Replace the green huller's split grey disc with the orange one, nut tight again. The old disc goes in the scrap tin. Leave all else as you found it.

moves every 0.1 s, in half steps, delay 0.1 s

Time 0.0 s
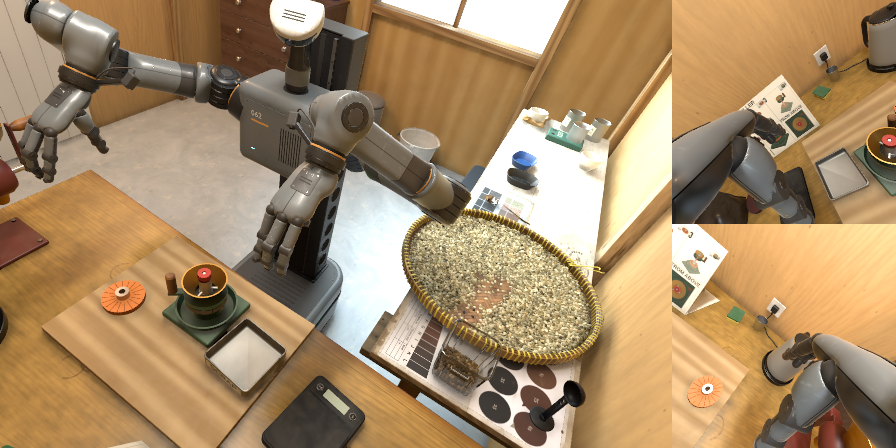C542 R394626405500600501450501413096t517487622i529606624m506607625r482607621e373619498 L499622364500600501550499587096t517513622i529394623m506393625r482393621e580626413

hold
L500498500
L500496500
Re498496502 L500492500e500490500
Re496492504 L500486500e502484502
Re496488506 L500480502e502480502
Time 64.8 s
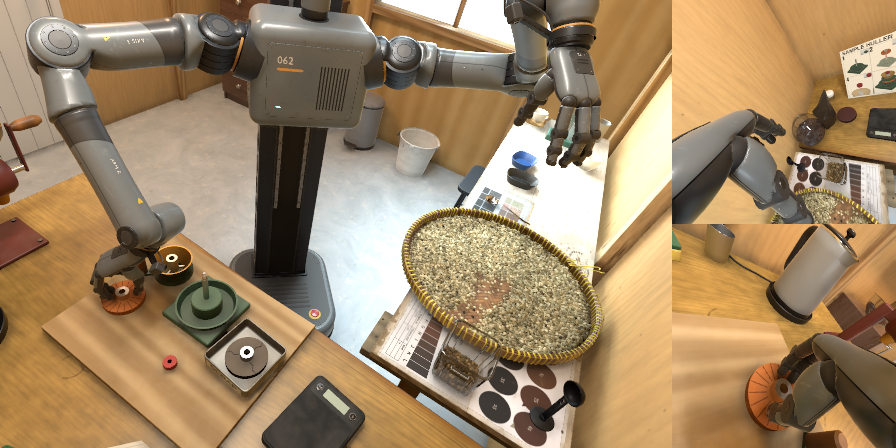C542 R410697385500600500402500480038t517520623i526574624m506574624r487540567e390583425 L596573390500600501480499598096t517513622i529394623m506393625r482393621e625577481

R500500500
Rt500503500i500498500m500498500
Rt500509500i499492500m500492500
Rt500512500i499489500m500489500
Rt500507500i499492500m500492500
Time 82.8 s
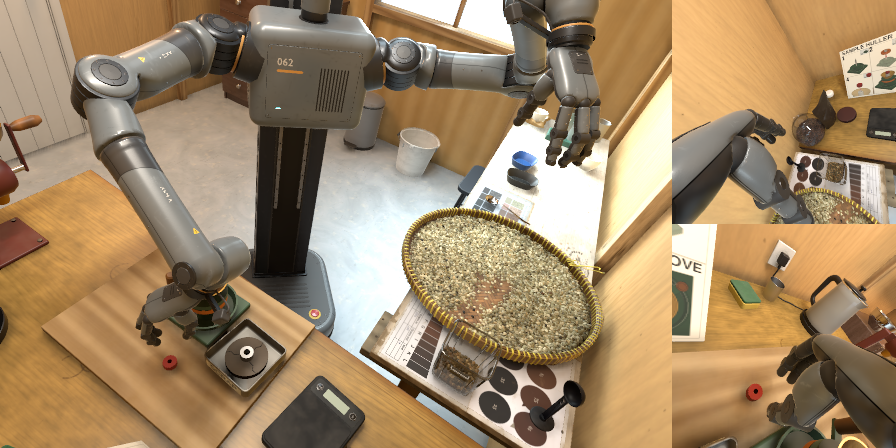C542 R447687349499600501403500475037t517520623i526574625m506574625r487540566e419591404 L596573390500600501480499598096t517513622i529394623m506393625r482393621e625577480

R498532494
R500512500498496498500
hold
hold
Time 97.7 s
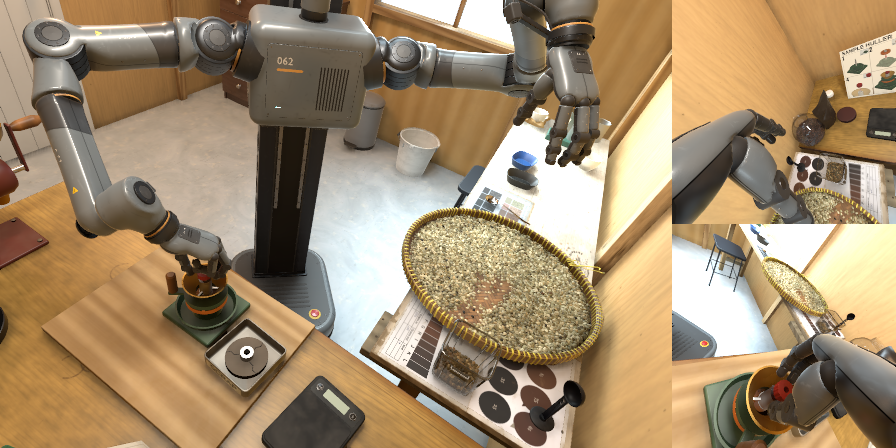C542 R457670382501600500593499536034t517522623i526572625m506573625r487541562e386592431 L596573390500600501481499598096t517513622i529394623m506393625r482393621e625577481

R500500498498376502500
R500498500500378502500e570512428
R500498498500378504500
R500500496498378504500
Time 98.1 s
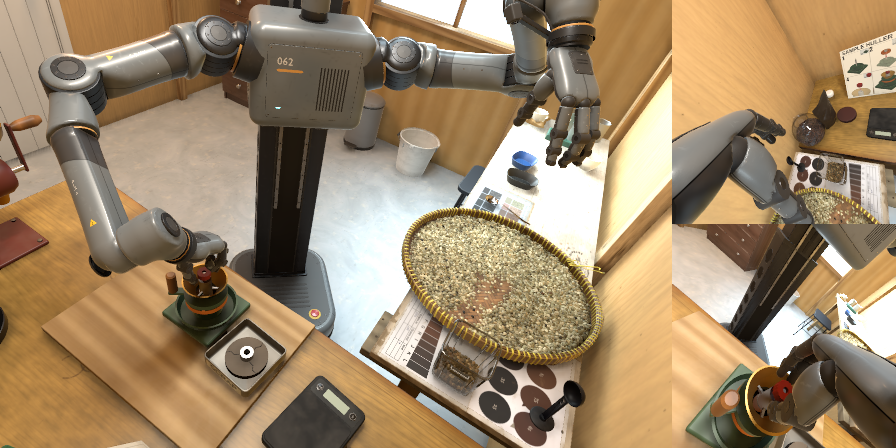C542 R457669382502600500529500596034t517522623i526572625m506572625r487540566e400596416 L596573390500600501480499598096t517513622i529394623m506393625r482393621e625577480

R502500496498378502500
R502498498498378502500
R504498498498378504500e537462473
R502498498498378504500e531448477
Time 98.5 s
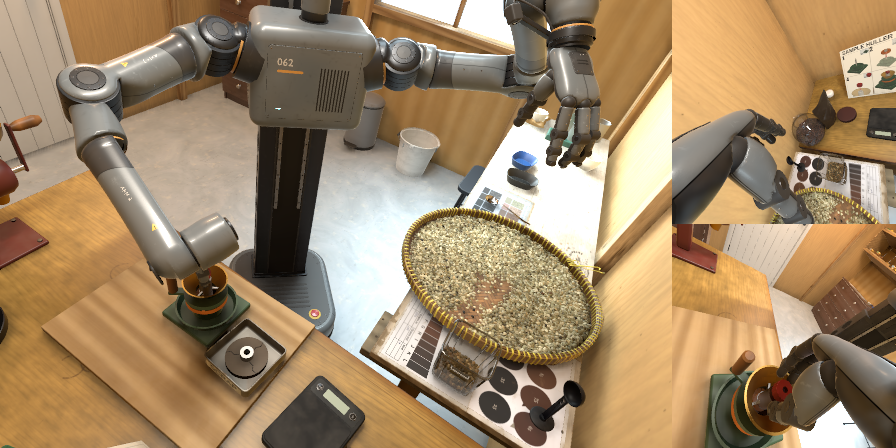C542 R457669381501600500444501583034t517522623i526572625m506572625r487540566e410592409 L596573390500600501480499598096t517513622i529394623m506393625r482393621e625577480

R502498498498376502500
R502500498498378502500
R502498500498378502500
R502498502498378500500
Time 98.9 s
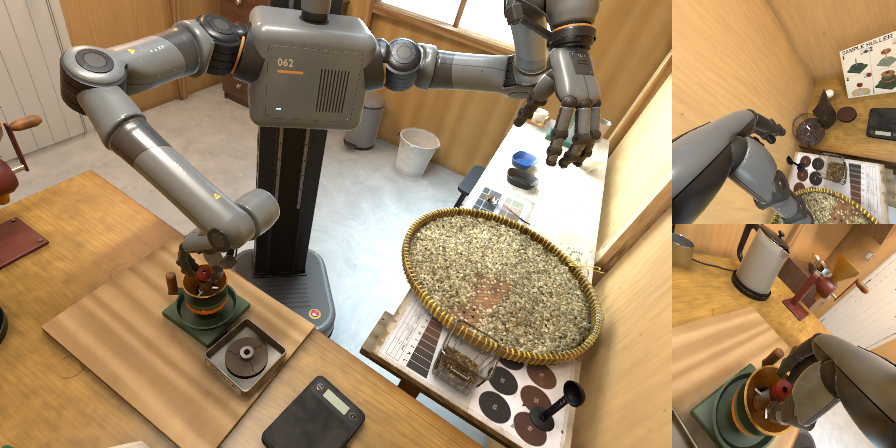C542 R457669380500600500400500507034t517522623i526572625m506572625r487540566e410583408 L597573390500600501480499598096t517513622i529394623m506393625r482393621e625578480

R502500504498380500500
R502500504498380500500
R502498504498380500500
R502498504500380500500
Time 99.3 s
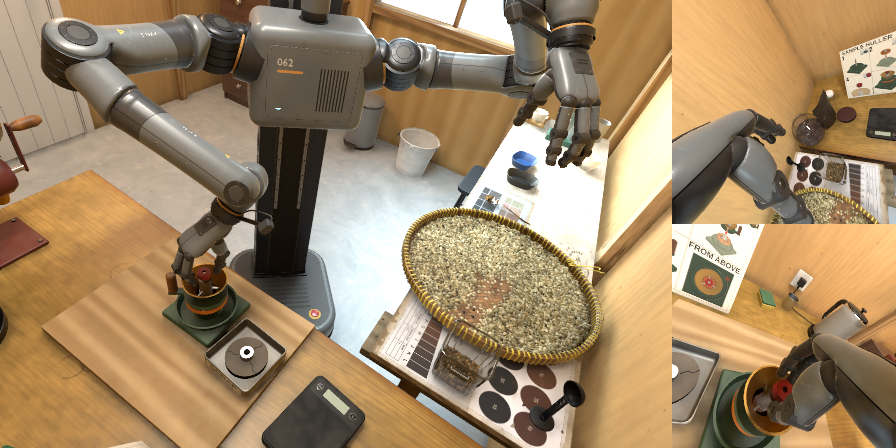C542 R458669381500600500432500426034t517522623i526572625m506572625r487540566e399575418 L596573390500600501481499598096t517513622i529394623m506393625r482393621e625578480

R500500504500380500500t500501500i500498500m500498500
R498500506498388500500t500506500i499493500m500493500
R498500506498398498500t500510500i500495500m500495500
R498498504500416498500t500504500i500495500m500495500e474478551
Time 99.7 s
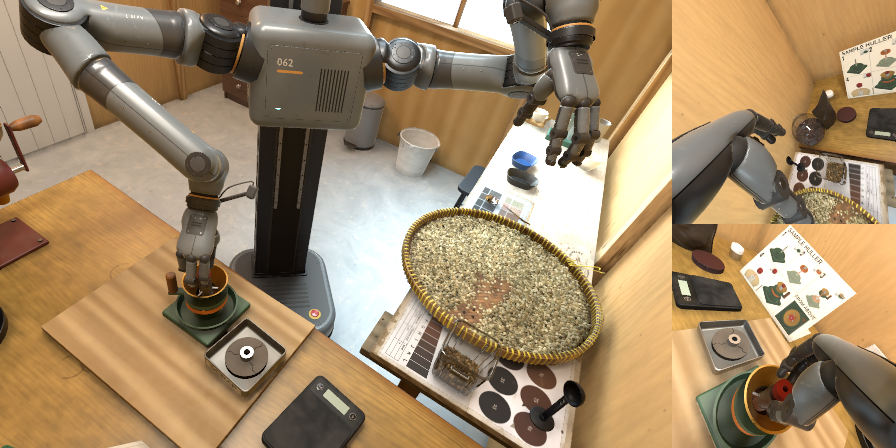C542 R458670382498600500511500401027t517525623i525568625m506569625r487540566e386570434 L596573390500600501481499598096t517513622i529394623m506393625r482393621e625578480

R498498502500454496500t500503501i500499500m500500499
R500498500500486496500t500502500
Rt500506498i500495498m500495498
Rt502517494i499489497m500488497r500500498
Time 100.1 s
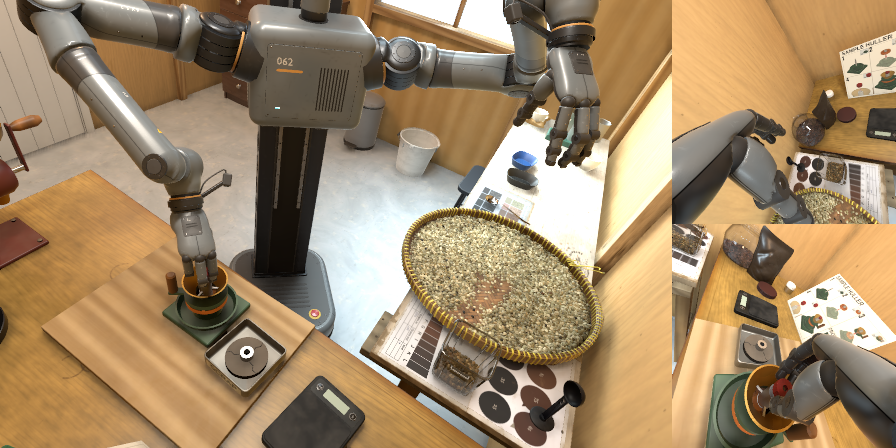C542 R458669382500600500540500408022t517529624i525567625m506569624r487540566e385568437 L596573390500600501480499598096t517513622i529394623m506393625r482393621e625577481

R500500502500514500500t503528489i499484495m500483494r500500497
R502500500502552500500t503528488i499484495
R502500500502588500500t504528488i499484495m500483493r500500497
R502500498500610500500r500500497
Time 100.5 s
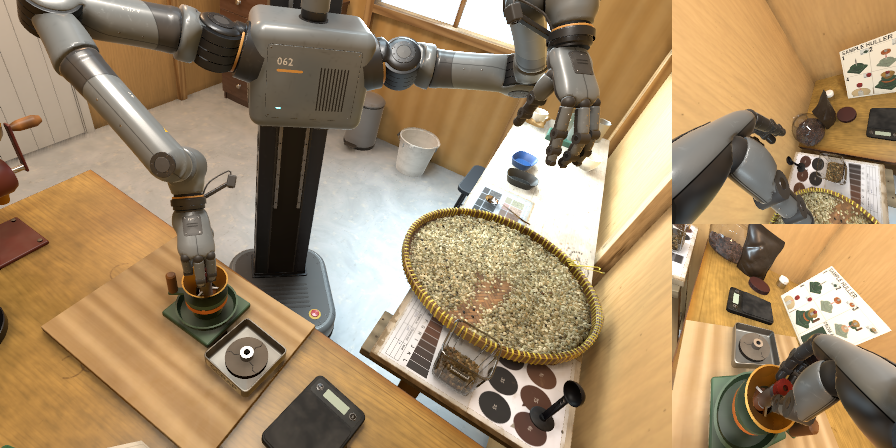C542 R458669382500600501516501401018t516531623i525565624m506567625r487540564e388570432 L596573390500600501480499598096t517513622i529394623m506393625r482393621e625577481

R502500496500620500500
R500500496502622502500r500500497e575532412
R500500496502622502500
R498500496500622502500
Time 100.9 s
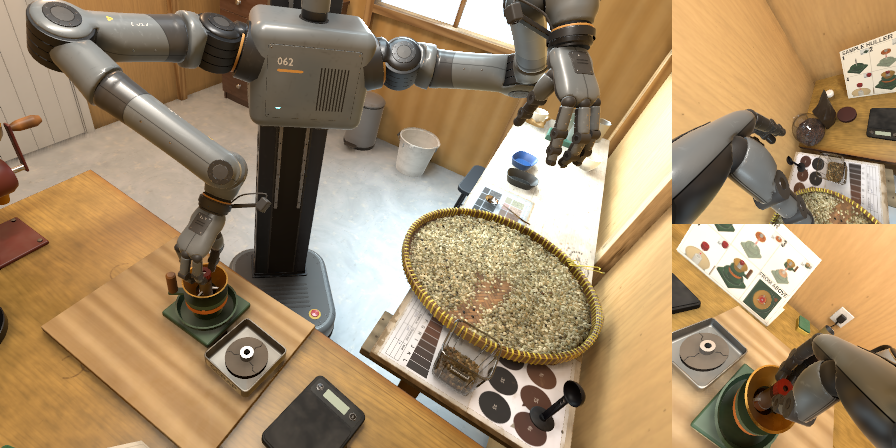C542 R458669381501600500436501423018t516530623i525564624m506566624r487540560e401577415 L596573390500600501480499598096t517513622i529394623m506393625r482393621e625577480

R498500498500622502500t504529488r500501498
R498500498502622500500
R498500498502622500500
R496500500502622500500t505529488r500501499e518530489
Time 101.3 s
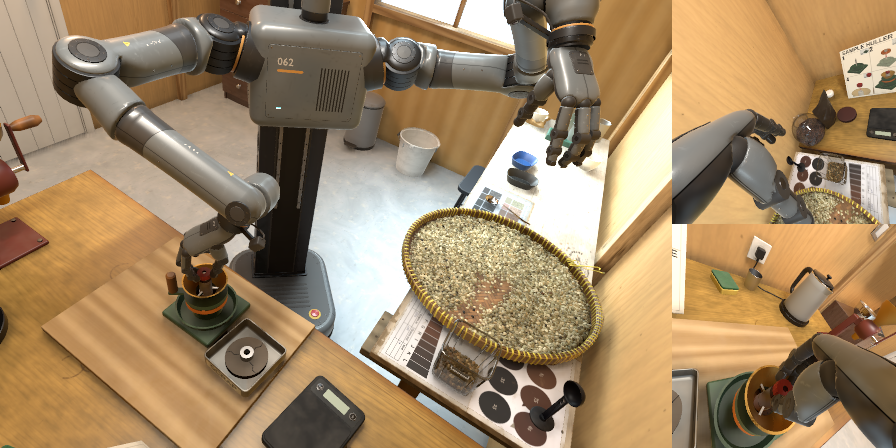C542 R458669380500600500400500503018t516530623i525564624m506566624r487541558e411587408 L596573390500600501480499598096t517513622i529394623m506393625r482393621e625577480

R496500500502620500500
R496500502500620500500
R496500502500620500500
R496500504500620498500e465516523
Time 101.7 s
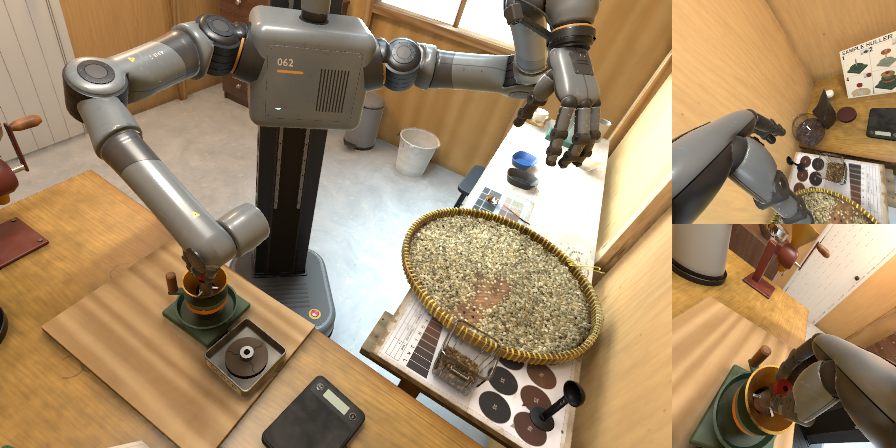C542 R457669381499600500440500580018t517530623i525564624m506566624r487542557e410593409 L596573390500600501481499598096t517513622i529394623m506393625r482393621e625577480

R496500504500620498500
R496500504500620498500
R496500504500620498500
R498500504500620500500
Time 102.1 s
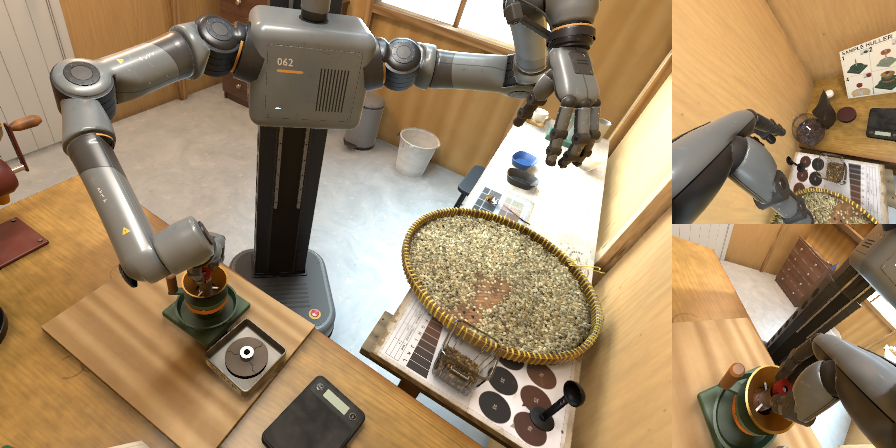C542 R457670381500600500525500597018t517530623i525564624m506566624r487542557e398594417 L596573390500600501481499598096t517513622i529394623m506393625r482393621e625577480

R498500504500620500500
R500500504500620498500
R500500504498620498500
R500500504498620500500
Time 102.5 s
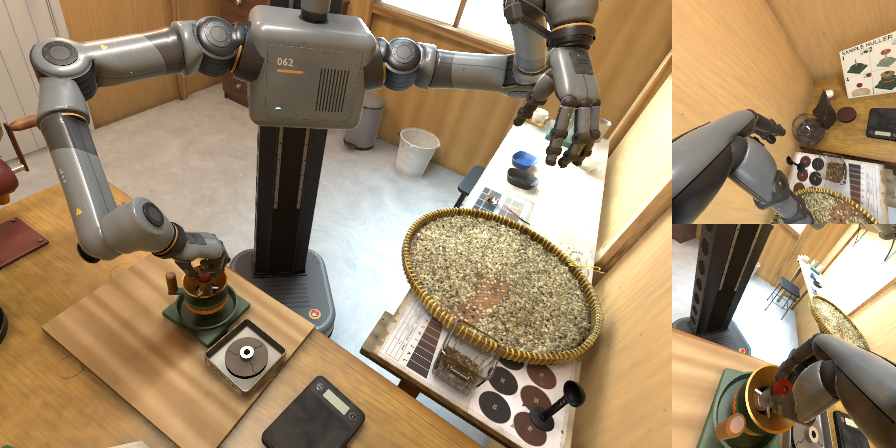C542 R457670382500600501591500541018t517530623i525564624m506566624r487542557e385589433 L596573390500600501480499598096t517513622i529394623m506393625r482393621e625577480

R500500504498614500500t503523492i499488496m500488495
R500498502498576498500t501509498i500495499m500495499
R500498502498530498500t500499500i500501500m500501500
Rt500499500i500501500
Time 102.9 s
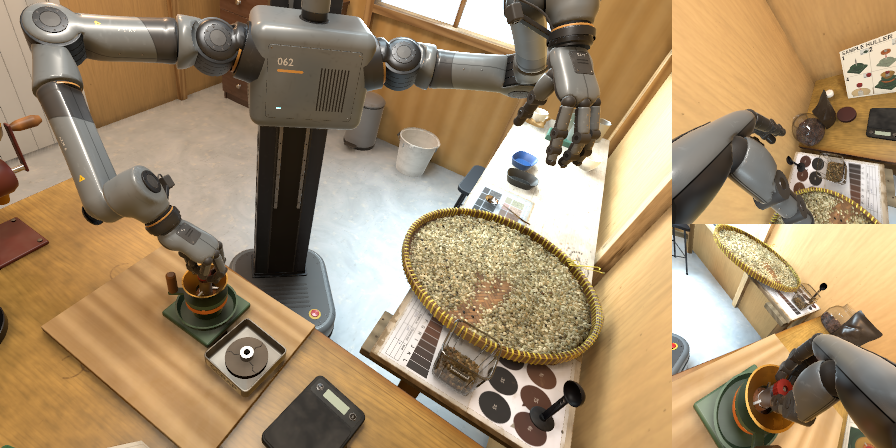C542 R457670382500600500597500475020t516529623i525565625m506567625r487542557e380582441 L597573391500600501480499598096t517513622i529394623m506393625r482393621e625577480

R498500500500500500500t500499500i500502500m500501500
Rt500498500i500502500m500501500
R500500502498496500500t500494500i500504500m500504500r500500501
R500500502498456500500i501506500m500506499r500499505e511514478
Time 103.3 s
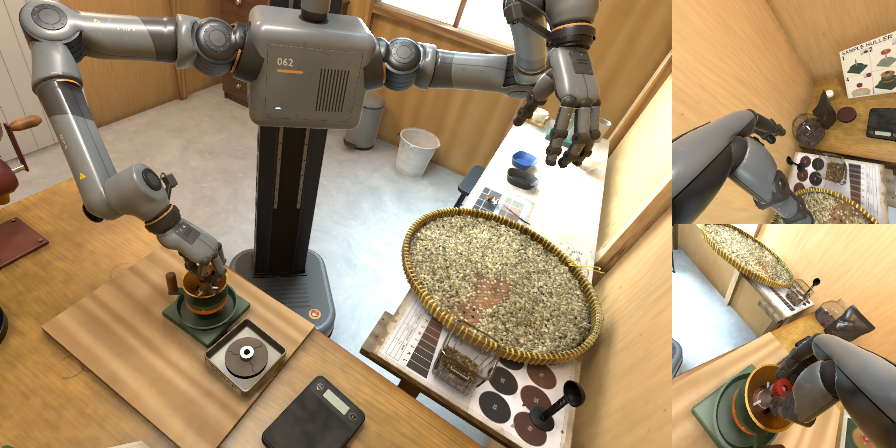C542 R457670382500600500597500475025t516527623i525568625m506569625r487542557e380582442 L596573390500600501480499598096t517513622i529394623m506393625r482393621e625577480

R500502500500410500500i500504500r500498506
R500502496500384500500t500498500m500501500r500498506
R500502496500378500500m500498500r500499505
R500500498500378502500
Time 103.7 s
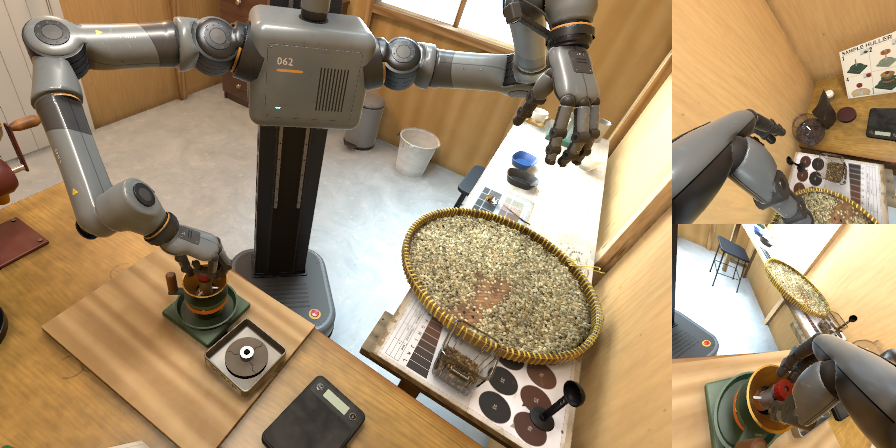C542 R456670382501600500592500539034t516522623i526572625m506574624r487540564e387591430 L596573390500600501481499598096t517513622i529394623m506393625r482393621e625577480

R500498500500378502500m500499500
R502498498498376502500r500500501
R502500498498376502500e570500436
R502500496500378504500
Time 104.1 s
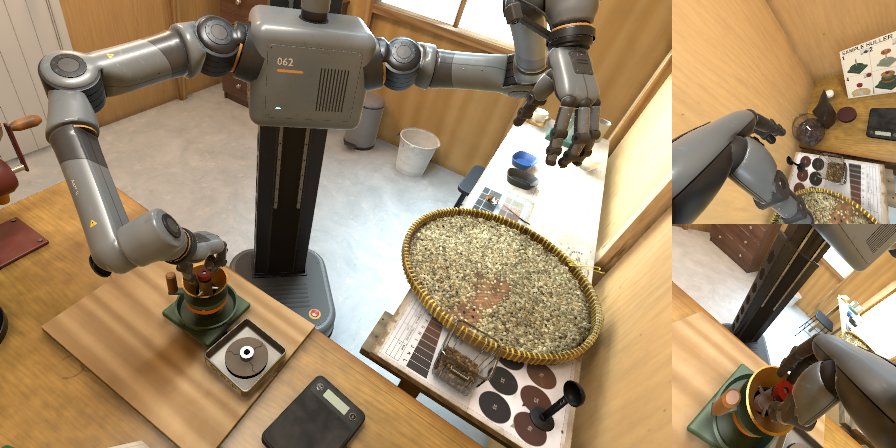C542 R457670382502600499527500596034t516522623i526572625m506572624r487540566e401595415 L596573390500600501480499598096t517513622i529394623m506393625r482393621e625577480

R502498496500378504500
R502498498498378502500
R502498498498376502500
R502498498498376502500
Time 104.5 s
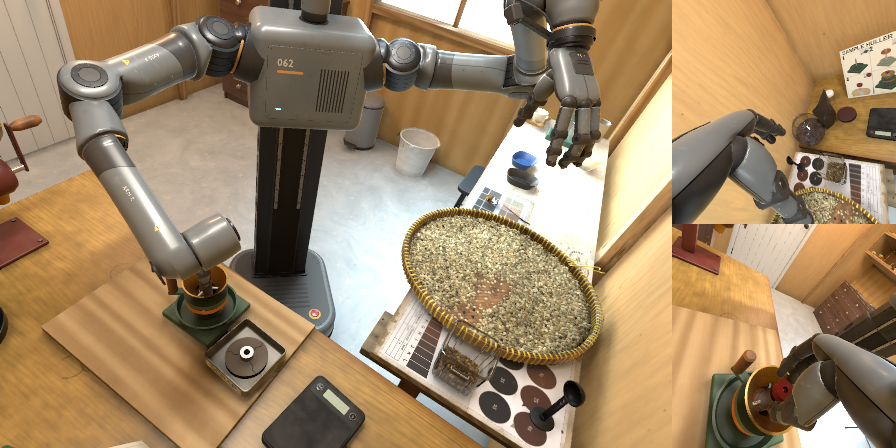C542 R457670381501600500442501582034t516522623i526572625m506572624r487540566e410591409 L597573390500600501480499598096t517513622i529394623m506393625r482393621e625578480

R504498498498378502500
R504498500498378502500
R504498500498378502500e486456508
R502498502498378502500
